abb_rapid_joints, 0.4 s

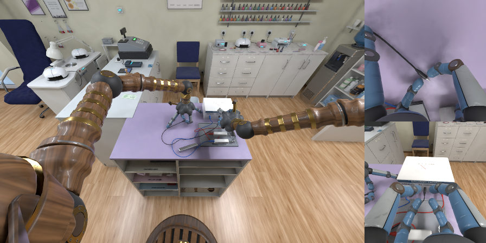R joints 42 104 -126 124 7 -56 -109, 766 -151 114, 84 17 -52, -21 -77 -61, 35, tips 0 -27 179, 27 0 179, 0 27 179, -28 0 179. L joints 24 92 -113 77 98 -68 -87, 787 110 4, 0 0 -100, 75 66 0, 20, tips 0 20 163, 146 0 157, 0 -20 163, -146 0 158. Torso joints 356. Base. Camera 118 13 701, 68 12 -72, 17 -98 0
T_ROB_R: MoveAbsJ [42.5,103.9,-125.7,124.2,6.6,-56.0,-108.7], vmax, fine, tool0;
T_ROB_R: g_MoveTo 34.5;
T_ROB_R: Set_thumb [0.0,-27.3,179.1];
T_ROB_R: Set_index [27.3,0.2,178.6];
T_ROB_R: Set_middle [-0.1,26.8,178.6];
T_ROB_R: Set_ring [-27.6,0.2,179.2];
T_ROB_L: MoveAbsJ [23.6,92.5,-112.9,76.6,98.0,-68.3,-87.3], vmax, fine, tool0;
T_ROB_L: g_MoveTo 20.3;
T_ROB_L: Set_thumb [0.0,19.9,162.8];
T_ROB_L: Set_index [146.1,0.0,157.5];
T_ROB_L: Set_middle [0.4,-20.0,162.6];
T_ROB_L: Set_ring [-145.7,-0.1,157.5];
Set_torso [356.0];
Set_base [0.0,0.0,0.0];

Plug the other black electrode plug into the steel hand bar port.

T_ROB_R: g_MoveTo 34.6;
T_ROB_R: Set_thumb [0.0,-27.4,179.3];
T_ROB_R: Set_index [28.0,0.2,179.1];
T_ROB_R: Set_middle [-0.2,27.2,178.7];
T_ROB_R: Set_ring [-28.1,-0.2,179.0];
T_ROB_L: MoveAbsJ [23.6,92.5,-113.1,76.6,97.9,-67.9,-87.2], vmax, fine, tool0;
T_ROB_L: g_MoveTo 14.8;
T_ROB_L: Set_thumb [0.0,15.9,162.8];
T_ROB_L: Set_index [146.2,0.0,157.6];
T_ROB_L: Set_middle [0.4,-16.5,162.6];
Set_base [-0.1,0.0,0.0];
